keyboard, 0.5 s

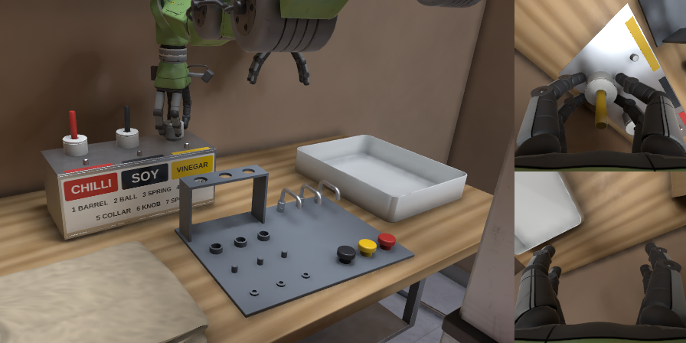R 73 244 1233, 0 100 0, -98 0 -22, 126, tips 18 -74 147, 18 74 147, -18 74 147, -18 -74 147. L -173 325 1009, 0 100 0, -12 0 -99, 42, tips 19 29 146, 18 -29 146, -18 -29 146, -18 29 146. Base. Camera 501, 3 39 92, 100 -6 0

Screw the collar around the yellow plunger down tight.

L> f1 q60 x1
